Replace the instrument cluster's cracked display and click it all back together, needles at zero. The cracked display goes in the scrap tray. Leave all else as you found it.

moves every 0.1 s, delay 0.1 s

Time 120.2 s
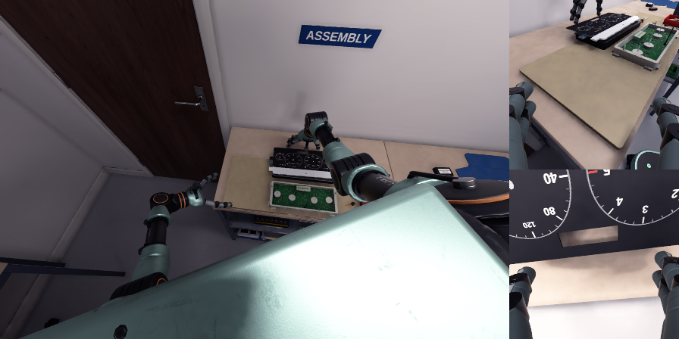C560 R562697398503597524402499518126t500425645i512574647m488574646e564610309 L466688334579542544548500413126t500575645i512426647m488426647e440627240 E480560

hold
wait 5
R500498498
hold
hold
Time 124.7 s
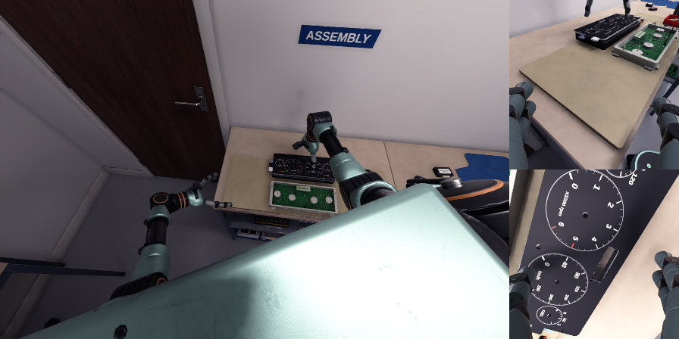C560 R560690374500600498475502597126t500425645i512574647m488574646e572618297 L466688334579542544548500413126t500575645i512426647m488426647e440626240 E480560

R499499489498524499500
R498499491498517500500
R499500494499511500500
R499500497500506500500
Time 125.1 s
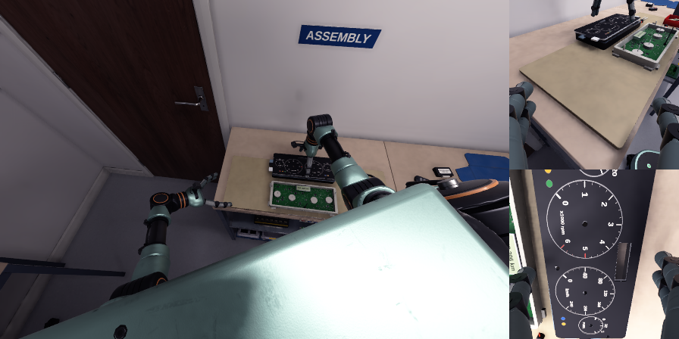C560 R559690369500600495508505600126t500425645i512574647m488574646e573619295 L466688334579542544548500413126t500575645i512426647m488426647e440626240 E480560

hold
hold
hold
R500501498
R500504498
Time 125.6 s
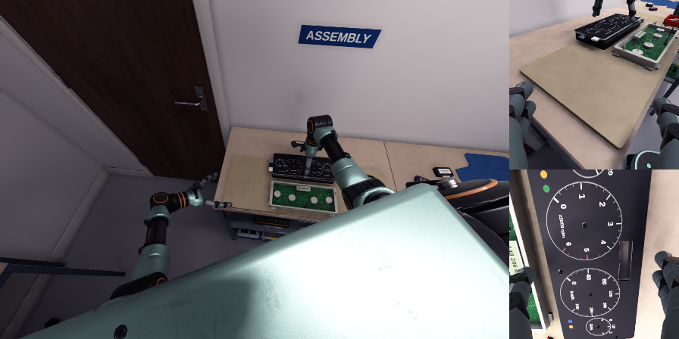C560 R559691369499600495511505599126t500425645i512574647m488574646e573619294 L466688334579542544548500413126t500575645i512426647m488426647e440626240 E480560

R499508498
R499510499
R500509499
R500506499
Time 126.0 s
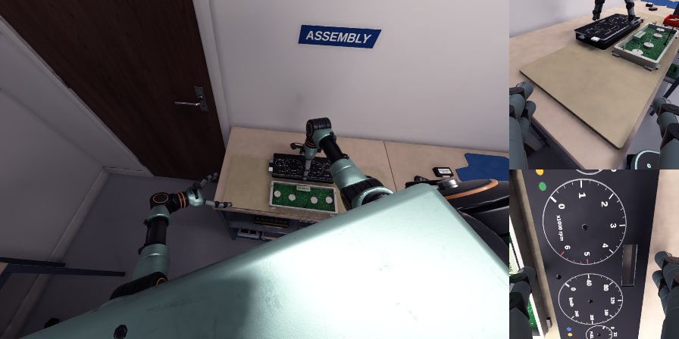C560 R559695369499600495511505599126t500425645i512574647m488574646e571619295 L466688334579542544548500413126t500575645i512426647m488426647e440626240 E480560

hold
hold
hold
Rt500508500i500492500m500491500
Rt500512500i500488500m500487500
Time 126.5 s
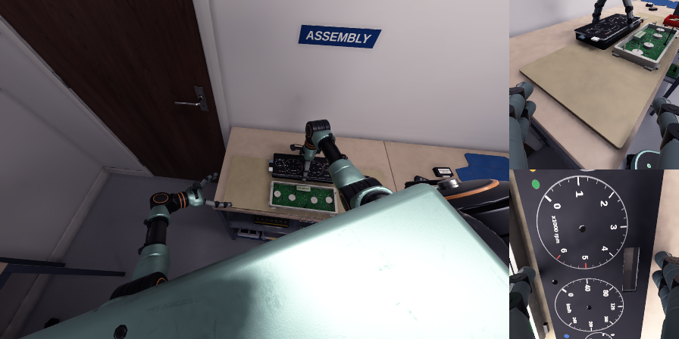C560 R559696369499600495511505599126t500425646i512573647m488574646e571619295 L466688334579542544548500413126t500575645i512426647m488426647e440626240 E480560

Rt500511500i500489500m500489500
Rt500501501i500501501m500501501
Rt500508504i500497503m500496503
Rt500516505i500490504m500489504
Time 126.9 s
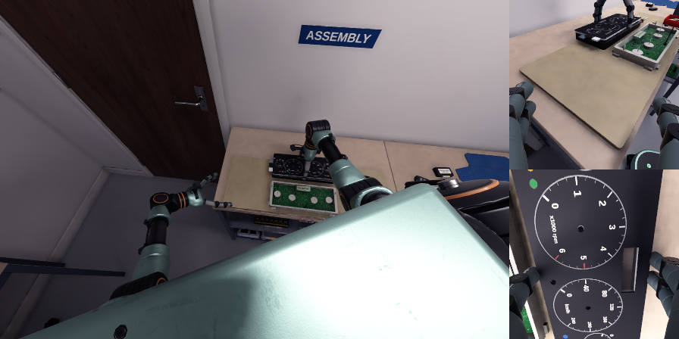C560 R559696369499600495511505599118t500432646i512567647m488567647e571619295 L466688334579542544548500413126t500575645i512426647m488426647e440626240 E480560

R500499499t500517504i500487503m500487503
Rt500518502i500486502m500485502
hold
Rm500486502
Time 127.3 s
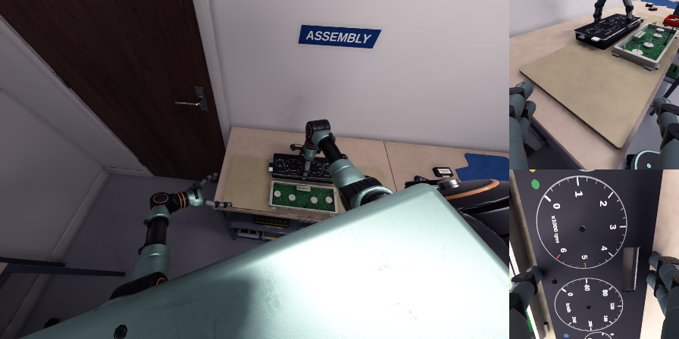C560 R559696369499600495511505599115t500433647i512565648m488565648e571619295 L466688334579542544548500413126t500575645i512426647m488426647e440626240 E480560

hold
hold
R500495499
R500490498
R499483495
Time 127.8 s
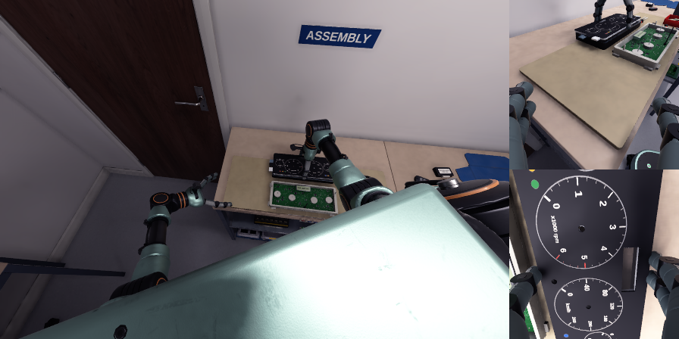C560 R559695369499600495511505599115t500434646i512565648m488565647e571619295 L466688334579542544548500413126t500575645i512426647m488426647e440626240 E480560

R498479489
R497478478501500500500
R496480467
R495486457501501500500
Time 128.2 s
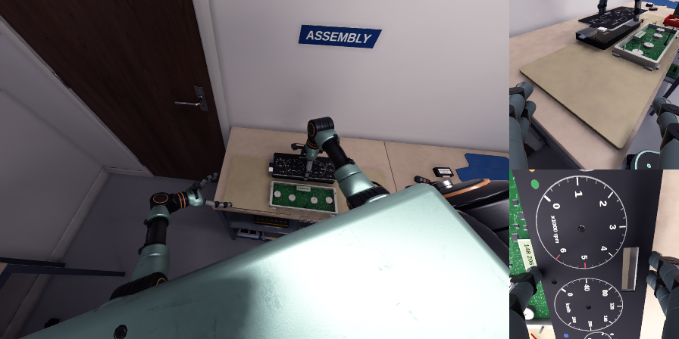C560 R558686360500600496511504599115t500434646i512565648m488565647e578621285 L466688334579542544548500413126t500575645i512426647m488426647e440626240 E480560

R494492453502501500500
R494496452
R494498453502500500500
R494499460
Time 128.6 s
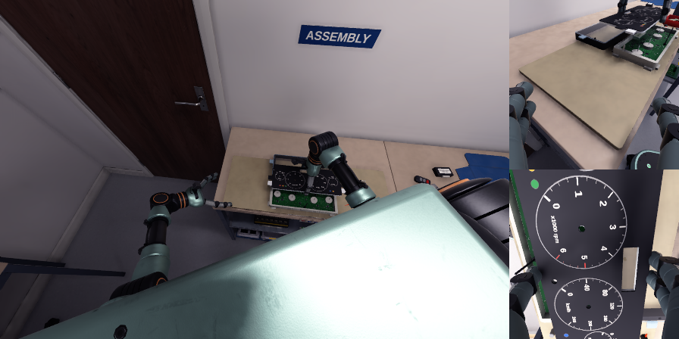C560 R555685340500600499512501599115t500434646i512565648m488565647e585623267 L466688334579542544548500413126t500575645i512426647m488426647e440626241 E480560

R495500469501501500500
R497501481
R499503491
R499502497
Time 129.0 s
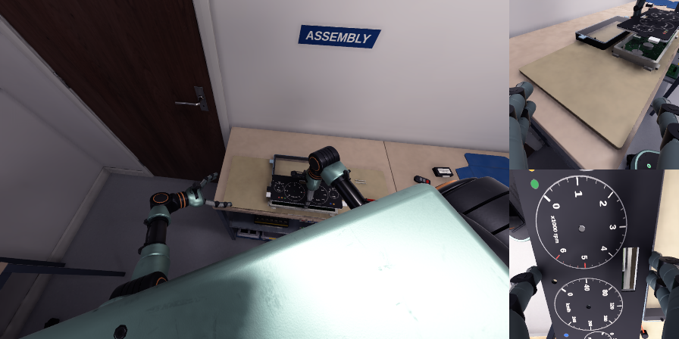C560 R554686332500600500513500599115t500434646i512565648m488565647e587623259 L466688334579542544548500413126t500575645i512426647m488426647e440626241 E480560

hold
hold
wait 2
R500500499
R500502499500500499500
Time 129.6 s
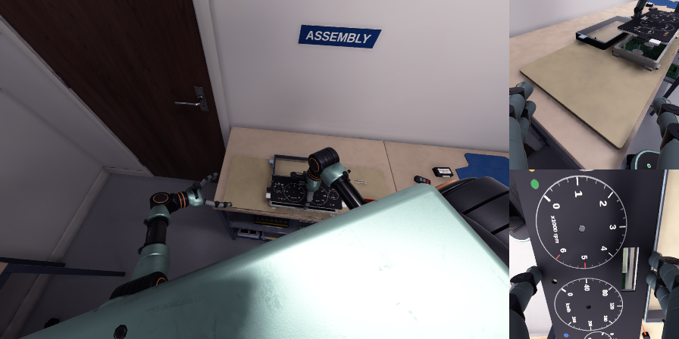C560 R554686331500600500513500599115t500434646i512565648m488565647e586623259 L466688334579542544548500413126t500575645i512426647m488426647e440626241 E480560

R500504499
R500504499
R500504499
R500504499
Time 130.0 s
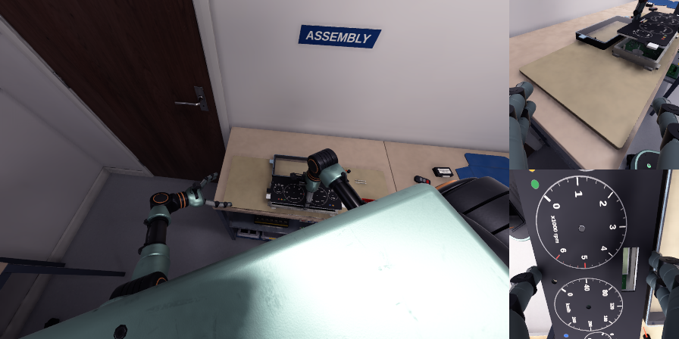C560 R554688331501600500513500599115t500434646i512565648m488565647e585624258 L466688334579542544548500413126t500575645i512426647m488426647e440626241 E480560

R499504499
R499504499
R500504498
R500504498
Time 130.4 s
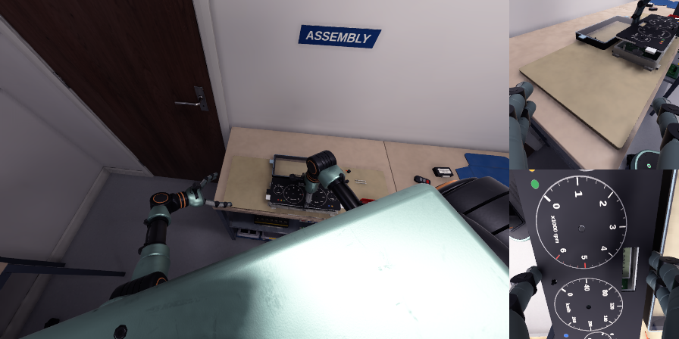C560 R554691331501600500513500599115t500434646i512565648m488565647e584624258 L466688334579542544548500413126t500575645i512426647m488426647e440626241 E480560

R500504499
R500504499
R500504499
R499504499
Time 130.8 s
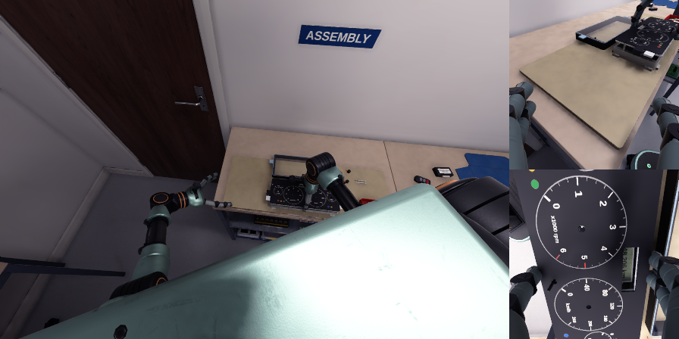C560 R554694331501600500513500599115t500434646i512565648m488565647e583625258 L466688334579542544548500413126t500575645i512426647m488426647e440626241 E480560

R500504499
R500504499
R500503499
R500503499
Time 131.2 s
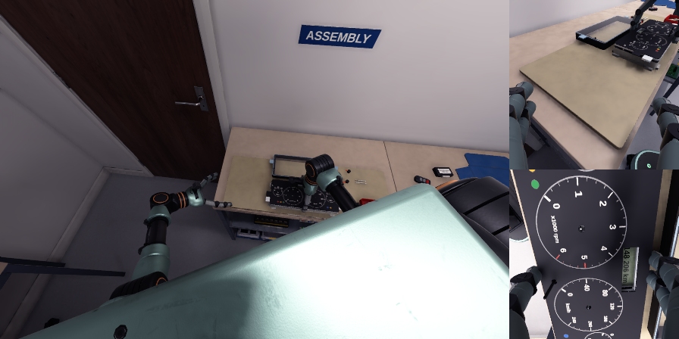C560 R554696331501600500513500599115t500434646i512565648m488565647e582625258 L466688334579542544548500413126t500575645i512426647m488426647e440626241 E480560

R500502499
R500501499
hold
hold
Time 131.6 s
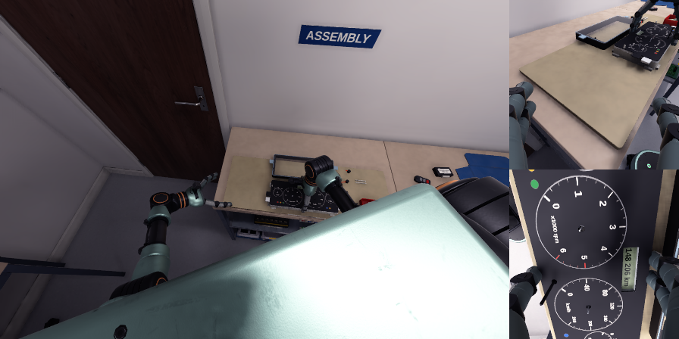C560 R554697331501600500513500599115t500433646i512565648m488565647e581625258 L466688334579542544548500413126t500575645i512426647m488426647e440626241 E480560

R500500499t500516503m500487502
Rt500513503i500491502m500491502
Rt500505503i500498502m500498502
Rt500500501i500505500m500502501
Rt500494500i500508499m500507500
Rt500495499m500507499
Rt500494499
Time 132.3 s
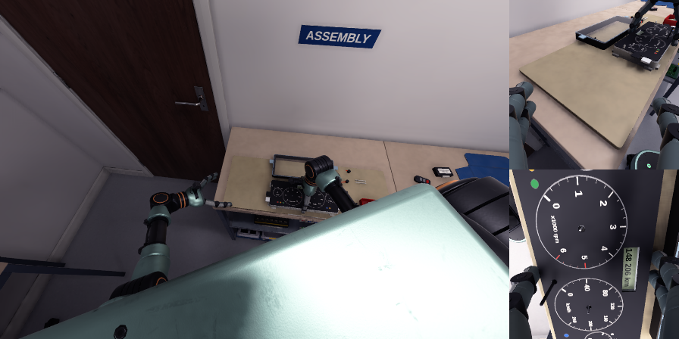C560 R554697331501600500513500599126t500428647i512572647m488572647e581625258 L466688334579542544548500413126t500575645i512426647m488426647e440626241 E480560

Rt500497499
hold
R500498498
R500493499
R500486500
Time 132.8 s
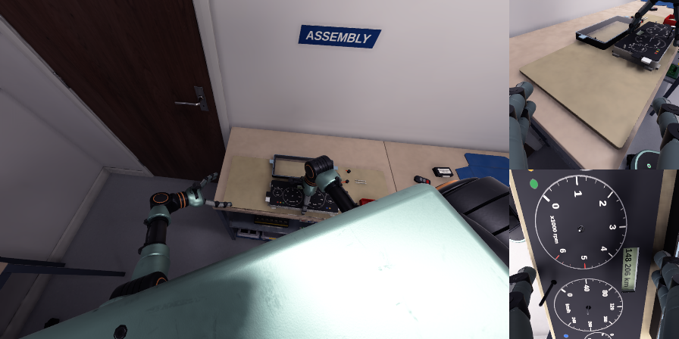C560 R554697331501600500513500599126t500425646i512573647m488573647e582625258 L466688334579542544548500413126t500575645i512426647m488426647e440626241 E480560

R500479500
R501475500
R501477501
R500483501
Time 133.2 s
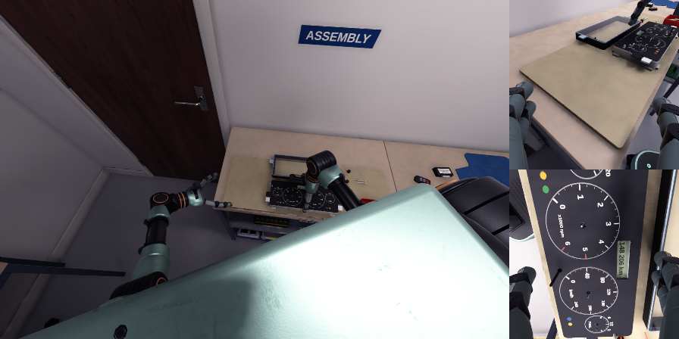C560 R554688332501600500513500599126t500425646i512573647m488573647e586624259 L466688334579542544548500413126t500575645i512426647m488426647e440626241 E480560

R500490500
hold
hold
hold
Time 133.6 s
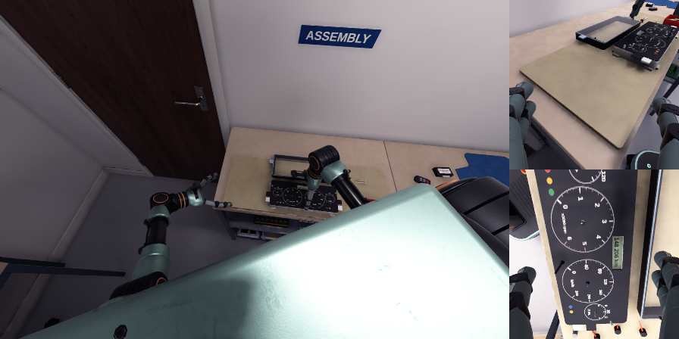C560 R555685332501600500513500599126t500425646i512573647m488573647e587623260 L466688334579542544548500413126t500575645i512426647m488426647e440626241 E480560

hold
hold
R499500499
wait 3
R505499501500501500500t500508500i500492500m500492500
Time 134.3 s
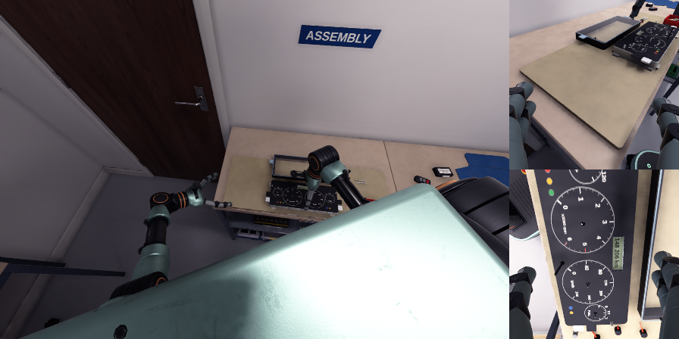C560 R554685332501600500513500599126t500425646i512573647m488573647e586623260 L466688334579542544548500413126t500575645i512426647m488426647e440626241 E480560

R510499504501503500500t500512500i500489500m500489500
R518499509501507500500t500511499i500490499m500490499
R526499513501509500500t500508499i500490499m500491499
R534499518501512500500t500506499i500490499m500490499
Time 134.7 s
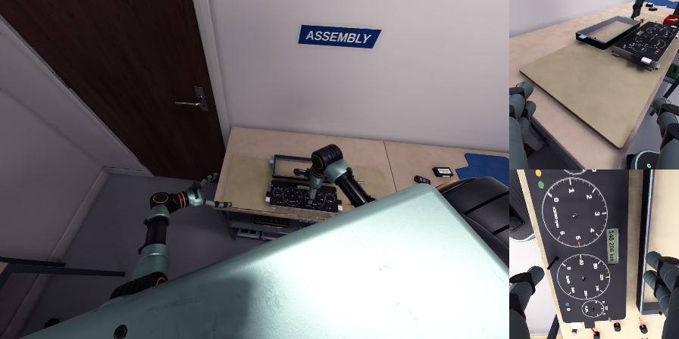C560 R560685335501600500520499598107t500437646i512562647m488562647e594620263 L466688334579542544548500413126t500575645i512426647m488426647e440626241 E480560

R539499520501514500500t500506500i500489500m500489500
R543499522501515499500t500506500i500488500m500488500
R544499523501516499500t500507500i500487496m500488497
R547498525501517499500t500508500i500488492m500488493
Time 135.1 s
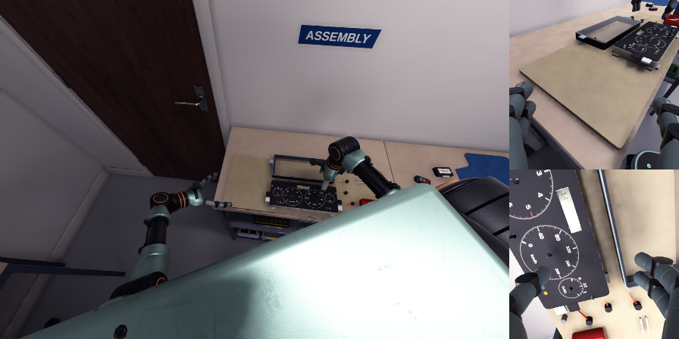C560 R577685344502600501540498592087t500445645i512548646m488549646e604611271 L465688334579542544548500413126t500575645i512426647m488426647e440626241 E480560

R548498525502517499500t500508500i500487485m500487486
R546499524502516499500t500508498i500488488m500488487
R543501523502515499500t500509494i500489492m500489491
R539506520501514499500t500509490i500490497m500490496
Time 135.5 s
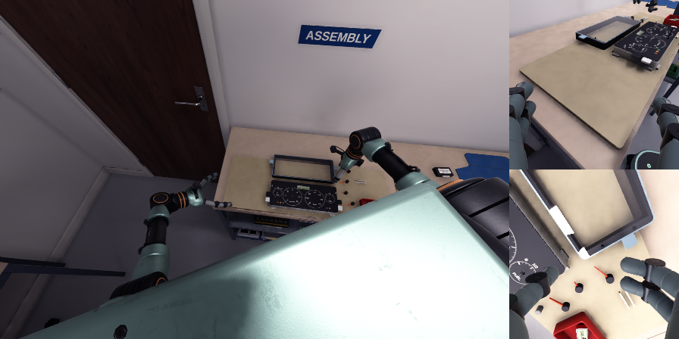C560 R596685354503600502559497580062t500453645i512532633m488533634e609605277 L465688334579542544548500413126t500575645i512426647m488426647e440626241 E480560

R533511517501512499500t500511487i500494499m500490499
R526516513502509499500t500511490i500495500m500495500
R519520509501507499500t500509494i500495500m500495500
R511520505t500507498
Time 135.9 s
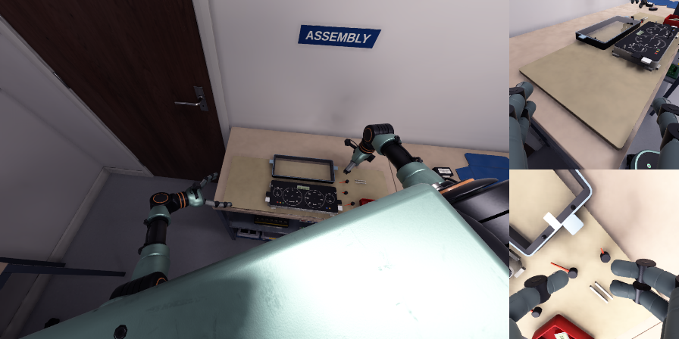C560 R612692363504600503574495567037t500469631i512523631m488522631e603606287 L465688334579542544548500413126t500575645i512426647m488426647e440626240 E480560

R504518501501501500500t500506499i500497500
R501514499t500506500
R499509499t500503500
R499504498t500505498i500497499m500497499
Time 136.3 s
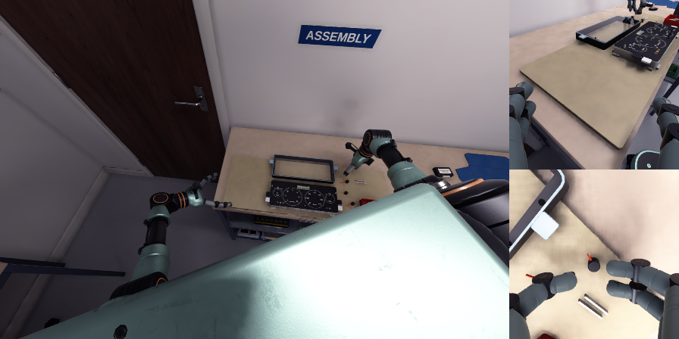C560 R614699364504600503575495565027t500475629i512520631m488520630e599608290 L465688334579542544548500413126t500575645i512426647m488426647e440626240 E480560

Rt500500499i500499500m500499500
Rt500504499i500496499m500496499
Rt500501501i500501500m500501500
Rm500501501
Rm500502501
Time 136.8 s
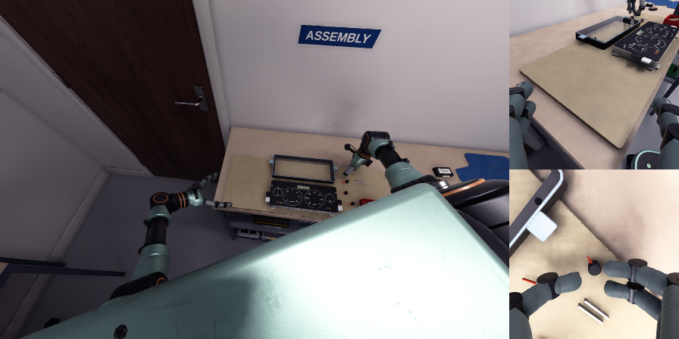C560 R614700364504600503575495566022t500479629i512519630m488519631e598608291 L465688334579542544548500413126t500575645i512426647m488426647e440626240 E480560

R499498499
hold
R500498499
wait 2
R499498499
R499501499t500506500i500495500m500495500
R499506499
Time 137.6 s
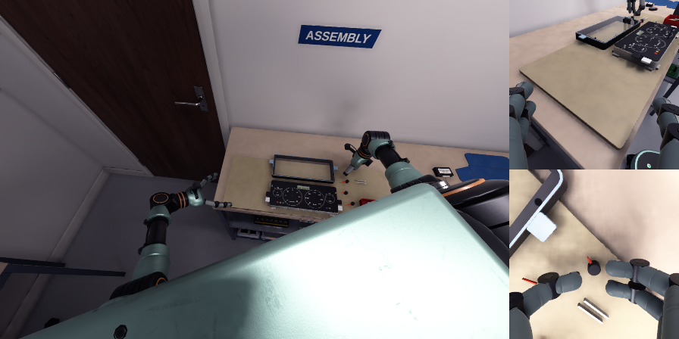C560 R614700364504600503575495566020t500481629i512518630m488518631e598608291 L465688334579542544548500413126t500575645i512426647m488426647e440626241 E480560

R499509499m500495500
R499508498t500503500i500495500m500495500
R499505499t500503500i500495500m500495500
R499503498t500503500m500495500
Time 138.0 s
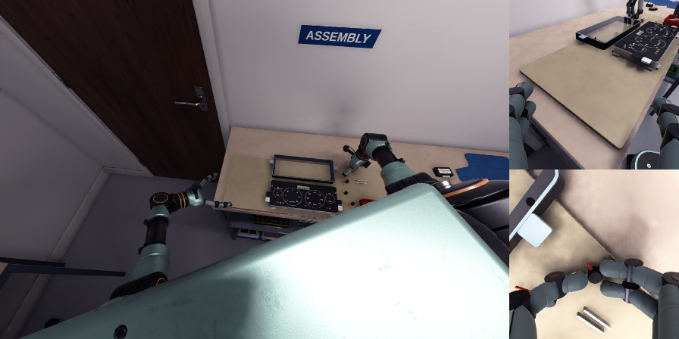C560 R614704364504600503575495566009t500486630i512512630m488512631e595609293 L465688334579542544548500413126t500575645i512426647m488426647e440626240 E480560

Rt500503500i500495500m500495500
Rt500499500i500500501m500499500
Rt500501498i500499499m500498498
hold
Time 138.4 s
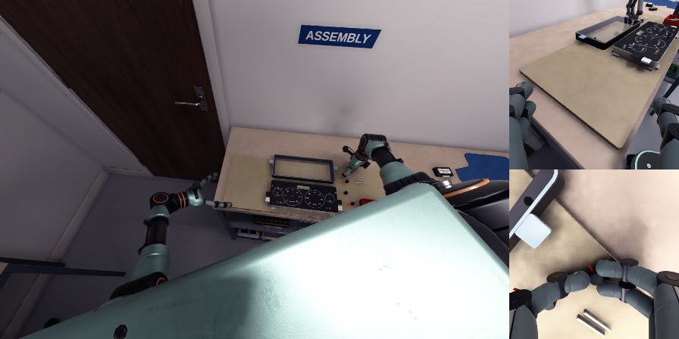C560 R614705364504600503575495566006t500487629i512510631m488510631e595609293 L465688334579542544548500413126t500575645i512426647m488426647e440626241 E480560

Rt500503499i500498499m500497499
hold
hold
R500493499
R500487499i500498499
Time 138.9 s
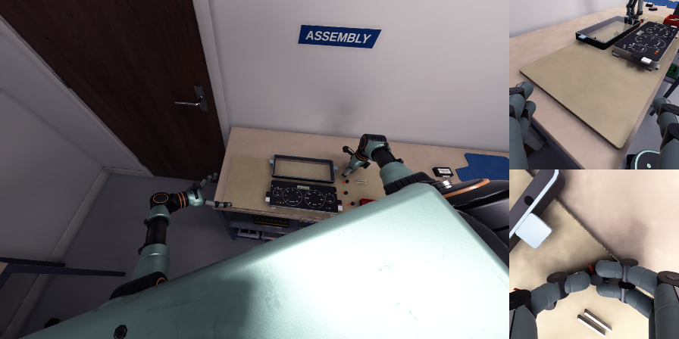C560 R614704364504600503575495566005t500487629i512510630m488509631e596609293 L466688334579542544548500413126t500575645i512426647m488426647e440626241 E480560

R500480499
R499475499
R494475497
R486478494500501500500
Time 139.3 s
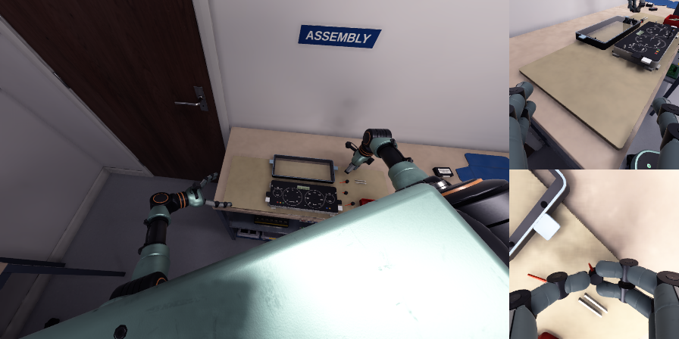C560 R613695364504600504575495566005t500487629i512510630m488509631e602607288 L465688334579542544548500413126t500575645i512426647m488426647e439626241 E480560

R474485490
R465492487500501500500
R455497483500502500500
R448499481
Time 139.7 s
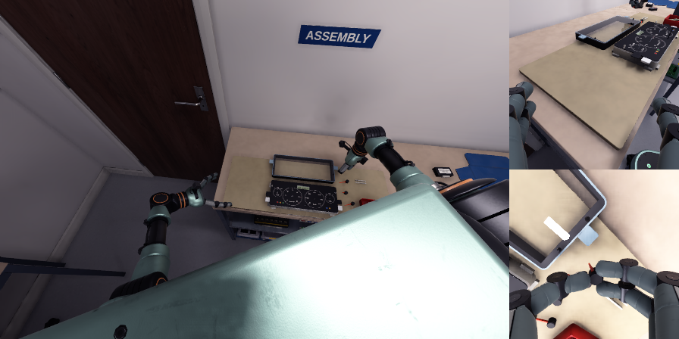C560 R598691359504600504577494564005t500487629i512510630m488509631e603609281 L465688334579542544548500413126t500575645i512426647m488426647e439626241 E480560

R442499479500502500500
R438499478
R433499476499502501500
R434499477499502500500
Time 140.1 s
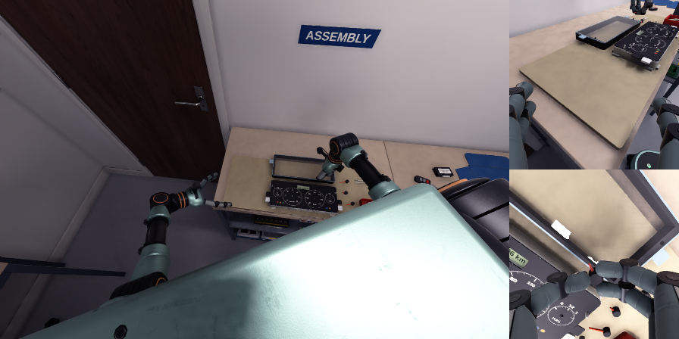C560 R572691350504600503578495562005t500487629i512510630m488509631e592619273 L465688334579542544548500413126t500575645i512426647m488426647e440626241 E480560

R435499477500502500500
R436499477500502500500
R440499479500502500500
R447499482500502501500
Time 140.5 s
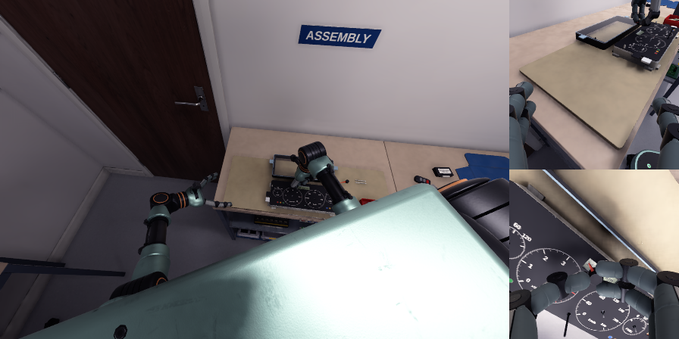C560 R545691341505600503580494559005t500487629i512510630m488509631e569628264 L466688334579542544548500413126t500575645i512426647m488426647e440626241 E480560

R454499483500502501500
R463499486
R474501490
R484504494
